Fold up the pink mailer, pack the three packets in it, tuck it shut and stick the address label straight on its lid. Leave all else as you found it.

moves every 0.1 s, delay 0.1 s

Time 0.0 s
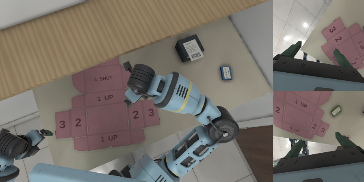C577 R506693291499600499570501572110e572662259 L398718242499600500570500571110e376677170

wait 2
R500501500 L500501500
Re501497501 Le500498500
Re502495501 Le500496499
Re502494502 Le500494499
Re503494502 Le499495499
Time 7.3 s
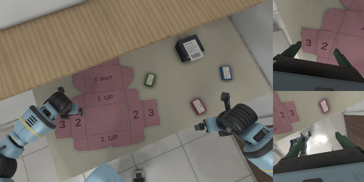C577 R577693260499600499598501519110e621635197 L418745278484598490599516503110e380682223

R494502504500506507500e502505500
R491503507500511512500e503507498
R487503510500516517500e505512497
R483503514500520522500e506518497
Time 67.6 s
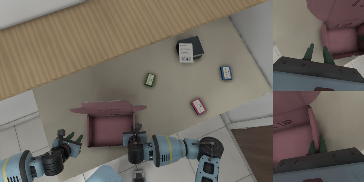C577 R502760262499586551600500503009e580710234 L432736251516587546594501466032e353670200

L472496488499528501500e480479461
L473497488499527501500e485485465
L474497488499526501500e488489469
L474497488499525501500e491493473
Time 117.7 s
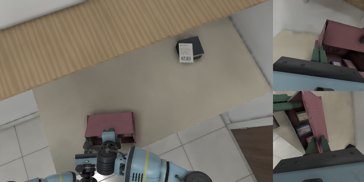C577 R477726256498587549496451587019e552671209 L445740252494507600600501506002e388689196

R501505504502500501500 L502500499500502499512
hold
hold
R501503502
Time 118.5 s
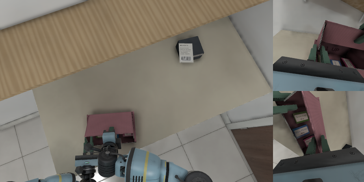C577 R477727258497584555496445584019e552672209 L446739249496507600600500504014e386690195

L491478474497500499500e472507483
L478477487489501495500
R501504501501501499500 L467482499481503491500
R501509497507501500500 L462489504476504488500
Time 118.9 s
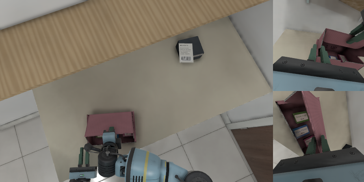C577 R477727258497584555496445584019e552672209 L441732238497516599600497504014e373692188

R501515493512500501500 L461495504473504487500e449455467
R501519491512500501500 L462496504472504487500e456454464
R501519492510500501510 L466495503475503488500e465461464
R501518491503500501500 L480497501484502492500
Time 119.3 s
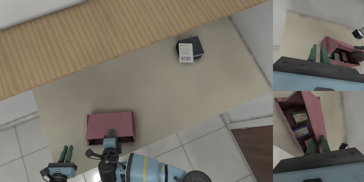C577 R477731255497575566497434575019e553676209 L425728239508552585598481503014e351673174

R501516490495500500531 L493499500
R502512489487500499500
R502509487481500498526
R502509485481500499500
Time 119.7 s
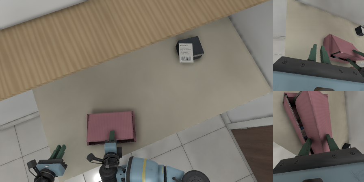C577 R477738251497578562496438578052e553679208 L419727239513562577596474504014e346668168

R501511485484500499506
R501516488490500499500
R500520492
R500523495e498509499
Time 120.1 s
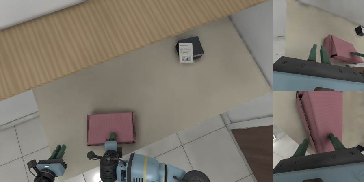C577 R478743244498590543496457590072e553681207 L419727239513562577597474504014e346668168

R500521497499500500500
R500515498
hold
L500502502
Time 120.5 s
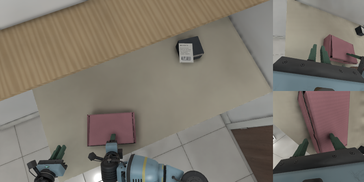C577 R478747244498589545496455589073e552682207 L420727239513562577597474504014e346668168

L500501502
hold
hold
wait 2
L499501503
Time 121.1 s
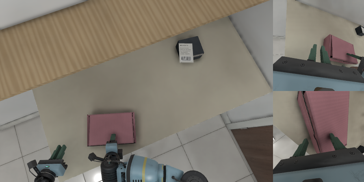C577 R478747244498589546496454589073e553682207 L420727239513562577597474504014e346668168

hold
hold
hold
R501488499
R504466501496500500495
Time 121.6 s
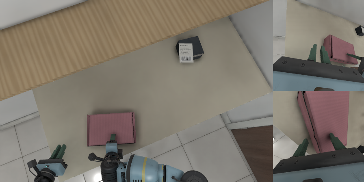C577 R478747244498589546496454589073e553682207 L419728240513562577597474504014e346668168

R517456511503499501500
R531466517508498502495
R543481524512498503500e545488490
R548493529514497503495e549494484
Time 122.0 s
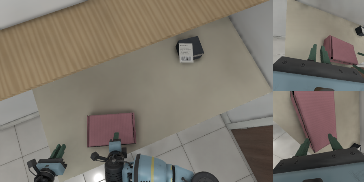C577 R485733247496587549495451587064e561675207 L419727240513562577597474504014e346668168

R550499529515497503500e550502479
R550499528516497503496e548504476
R550500527515497503500e544505474
R550498529516497504495e540504472
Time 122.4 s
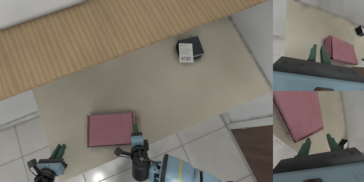C577 R506731259490574567495432573055e582675198 L419728240513562577597474504014e346668168

R550499528516497503500
R550499528515497503495
R549499527515497504500
R550498527516497504495 L500500500
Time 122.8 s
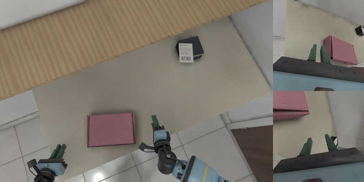C577 R528730271484555582495417555045e598677186 L419727240513562577597474504014e346668168

R549498527516497503500
R548498527515497503495
R541498522513497503500
R535498519511498503500e502522486
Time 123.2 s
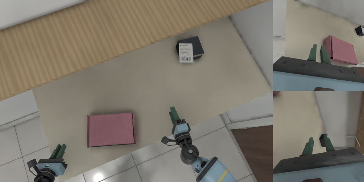C577 R550729283478534592498406534035e605683176 L419727240513562577597474504014e346668168

R531499517510498502496e498527488
R524499513508499501500e495527490
R516500508506500501500e494522492
R512497506505500501500
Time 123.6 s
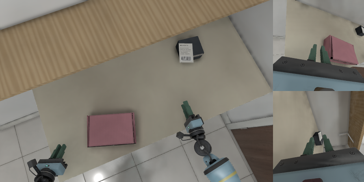C577 R565728290475519595500402519031e604696169 L419727240513562577597474504014e346668168

R510499506504499501500
R511499507504499501500
R511499507504500500500
R514499506504501500500
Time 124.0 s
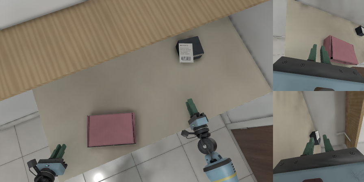C577 R569727293473513595501401514031e600705167 L419727240513562577597474504014e346668168

R515499506
R513501505503500501500
R507498503
hold
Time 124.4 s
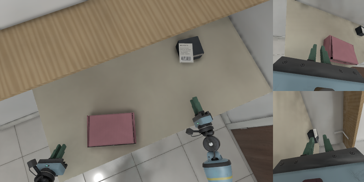C577 R575727295473509596501400509031e591717166 L419727240513562577597474504014e346668168

hold
hold
hold
hold
B502498501
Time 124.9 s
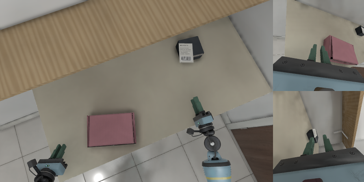C577 R575727295473508596501400509031e590718165 L419727240513562577597474504014e346668168

B506493504
R501501501 B510486508
B515479511
B520474514
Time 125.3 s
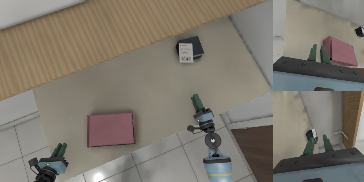C577 R575727300471508595501400509031e592718169 L421727242512562577596474506014e348668169

B523471516
B525468518
B526467519
B526467519
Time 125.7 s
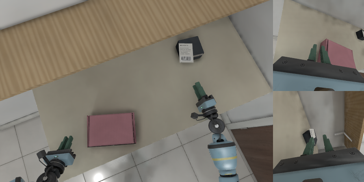C577 R579727315466508594501400509031e601718185 L427727250508562578596474510014e357668173

B525467519
B523470517
B520474515
B517478512
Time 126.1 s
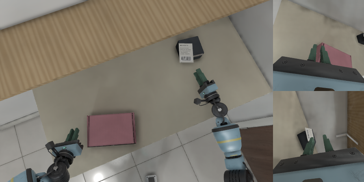C577 R581728332461508592501400509031e610718203 L433727258504562578595474516014e368668178

B513484509
B508490506
hold
hold
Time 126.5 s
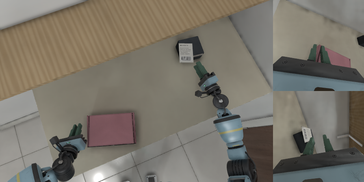C577 R581728340459508591500400509031e615718214 L436728263502562578595474518014e373668181

hold
hold
hold
hold
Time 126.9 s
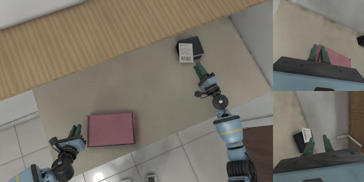C577 R581728339459508591500400509031e615718213 L435727262502562578595474518014e373668180

hold
R500504500
R499524501
R498544504500500500497
